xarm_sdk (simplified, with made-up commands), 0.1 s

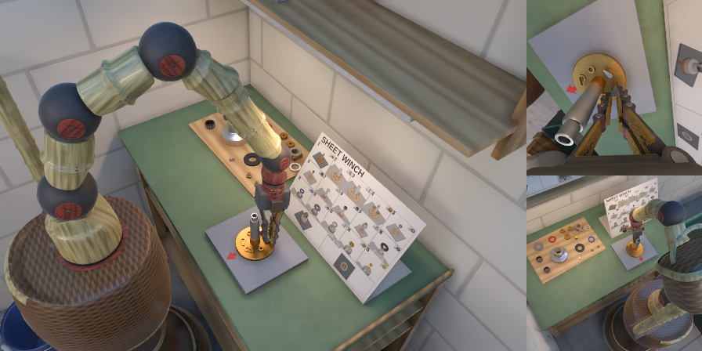R 493 -130 67, -16 -16 -97, 97 -23 -12, 8. Base. Camera 128 -778 1104, 33 61 -72, 88 -47 0
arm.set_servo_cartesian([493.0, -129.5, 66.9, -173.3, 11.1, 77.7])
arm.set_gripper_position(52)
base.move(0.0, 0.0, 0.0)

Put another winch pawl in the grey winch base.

arm.set_servo_cartesian([492.3, -129.3, 62.1, -173.3, 11.1, 77.7])
arm.set_gripper_position(2)
base.move(-0.1, 0.0, 0.0)
